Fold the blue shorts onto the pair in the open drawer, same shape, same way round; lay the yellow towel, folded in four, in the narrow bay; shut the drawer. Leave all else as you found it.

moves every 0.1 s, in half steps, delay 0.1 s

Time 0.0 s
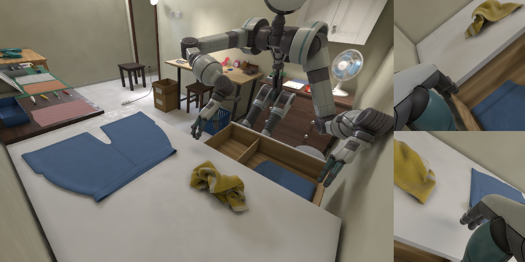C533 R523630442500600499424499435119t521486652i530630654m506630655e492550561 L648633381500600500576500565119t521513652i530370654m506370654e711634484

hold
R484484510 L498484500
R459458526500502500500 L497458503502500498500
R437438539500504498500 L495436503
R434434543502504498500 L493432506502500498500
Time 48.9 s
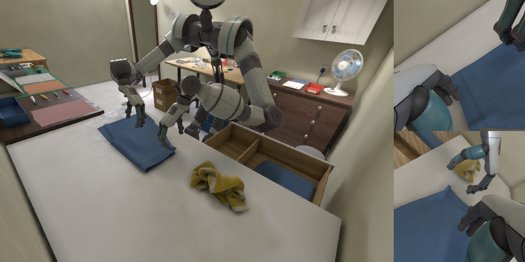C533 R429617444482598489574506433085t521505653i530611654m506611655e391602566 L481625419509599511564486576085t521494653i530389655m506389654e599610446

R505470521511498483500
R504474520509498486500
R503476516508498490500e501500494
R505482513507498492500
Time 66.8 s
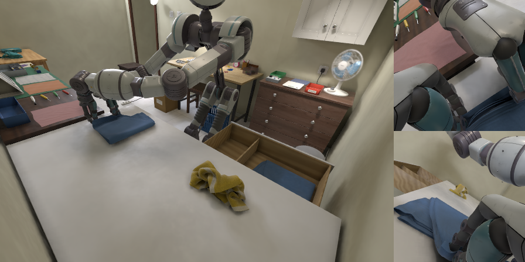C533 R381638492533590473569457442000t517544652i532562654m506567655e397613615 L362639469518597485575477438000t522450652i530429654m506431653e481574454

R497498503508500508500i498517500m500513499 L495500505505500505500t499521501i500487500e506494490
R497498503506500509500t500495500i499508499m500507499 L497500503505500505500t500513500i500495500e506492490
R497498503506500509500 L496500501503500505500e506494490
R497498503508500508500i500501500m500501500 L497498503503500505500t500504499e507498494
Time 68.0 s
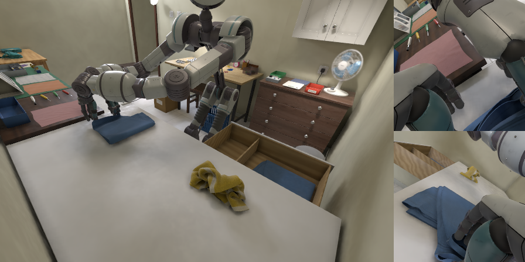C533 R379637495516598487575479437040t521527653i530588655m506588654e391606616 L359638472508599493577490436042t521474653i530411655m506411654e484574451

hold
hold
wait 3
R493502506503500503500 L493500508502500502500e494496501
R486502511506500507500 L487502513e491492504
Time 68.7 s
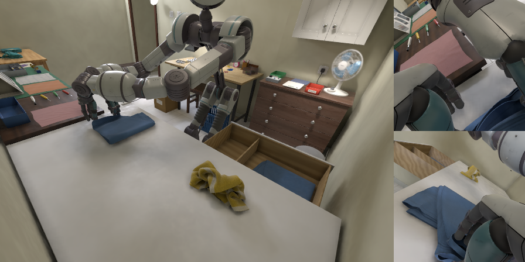C533 R378637495516598487575480437040t521527653i530588655m506588654e391606616 L359638472508599493576490436040t521472653i530411655m506411654e484574451

R483502516506500509500 L481502516503500503500e487490507
R483500516506500509500 L481502516503500503500e488490509
R481500516506500509500 L483500516503500505500e489490506
R483502516508500508500 L483500516503500505500e489492506
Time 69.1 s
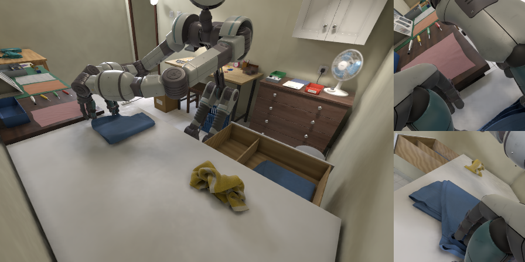C533 R375637498509599492576487436040t521527653i530588655m506588654e389604617 L355638475506600495577493436040t521472653i530411655m506411654e481572452

R483504516508500508500 L483502516505500503500e490490508
R483504516508500508500 L483502516505500503500e488492509
R483502516508500508500 L483502516503500503500e490492508
R485502516508500508500 L483502516503500505500e490494508
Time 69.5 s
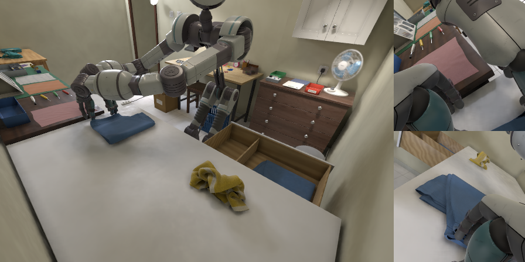C533 R371638502503600497576496436040t521527653i530588655m506588654e388601618 L351639479503600498577497436040t521472653i530411655m506411654e479570454

R485500514506500509500 L483502516e490492508
R485498514506500507500 L485498516503500503500e489492506
R492484510 L492484512e498488498
R501468506 L501464506e507482486
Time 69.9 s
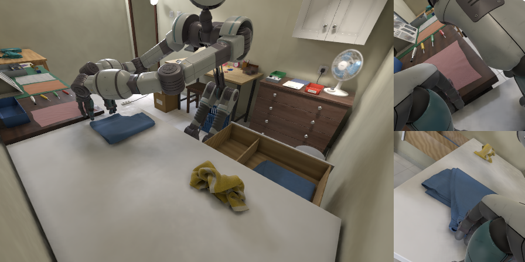C533 R368638505498600502576503435040t521527653i530588655m506588654e386599620 L348639482501600500577500436040t521472653i530411655m506411654e476568456

R509460504498500498500 L509456504e512480479
R511460504 L511456504e512480479
R507458505497500497500 L509456502e510478479
R505460503 L507458503e509480484
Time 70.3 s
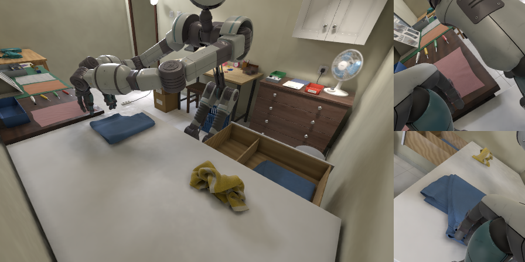C533 R369630506499600501576502436040t521527653i530588655m506588654e385596621 L350630483500600500577500436040t521472653i530411655m506411654e478564452

R503478503 L505476503e504488491
hold
R502500500
hold
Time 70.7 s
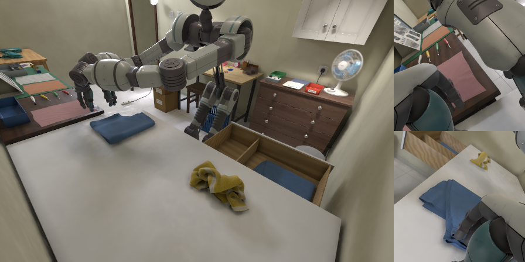C533 R370625507500600500576500435040t521527653i530588655m506588654e384595622 L350625484500600500577500436040t521472653i530411655m506411654e479561450

hold
hold
R528490486t500497500i500503500m500503500 L524490478500500502500t500504500i500496500m500497501
R557480471t500493500i500507500m500507500 L549480454t500507500i500493500m500493501
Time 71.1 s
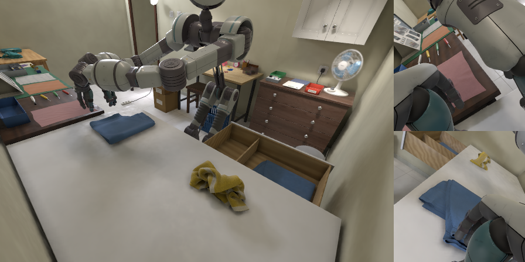C533 R370625506500600500576500435041t521527653i530588655m506588654e384595622 L351625483500600500577500436041t521472653i530411655m506411654e479562450

R573476461t500492500i500508500m500508500 L566474438t500508500i500492500m500492500e564490437
R575474461i500506500 L567474440e563486441
R572476464 L563476443
R570478466 L562478445
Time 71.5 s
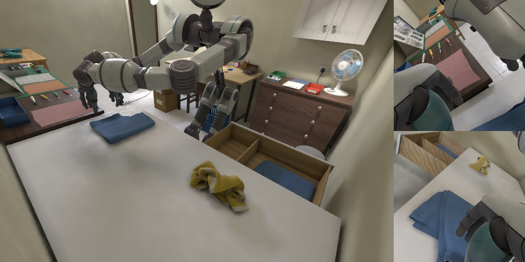C533 R385620498499600500576501436057t521519653i530597655m506597655e385597617 L364620471499600500577501436057t521480653i530403655m506403654e491560438

R570476464 L560476446
R572478464 L561478443e561488460
R570490464 L564490445e559492462
R566504465 L564502445e560500466
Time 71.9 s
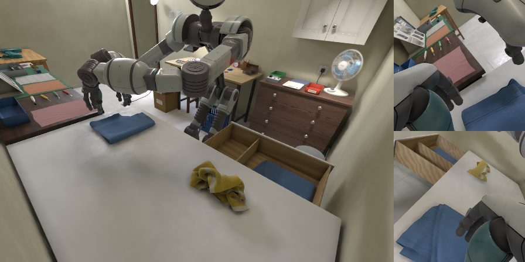C533 R400616491499600500576501435057t521519653i530597655m506597655e385600610 L376616460499600500577501436057t521481653i530403655m506403654e504559429

R564512465 L563516449e561510470
R562512466 L560512448e560506475
R564512465 L562512447e560506476
R564512465 L562510447e561506478
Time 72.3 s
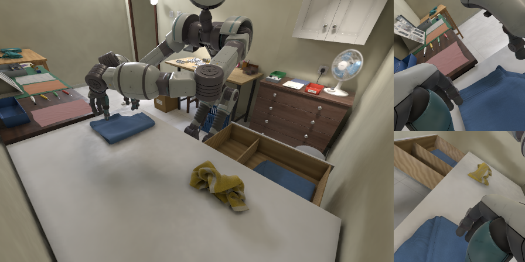C533 R413618484500600500576500435057t521519653i530597655m506597655e388604602 L389618449499600500577501436057t521481653i530403655m506403654e517560422

R564514465 L564514447e559508481
R564512465 L562512447e559502481
R564512465 L562512447
R561512468 L559514452
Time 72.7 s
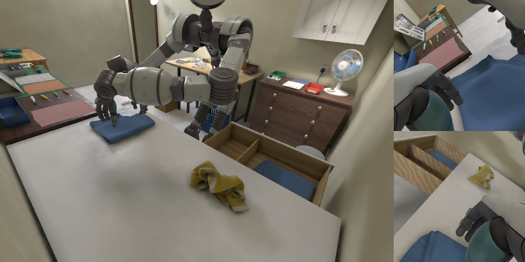C533 R426620476500600500576500435058t521519653i530597655m506597655e392609593 L402620438499600500577501436057t521481653i530403655m506403654e530560417

R538504479 L538508469
hold
hold
R497502503
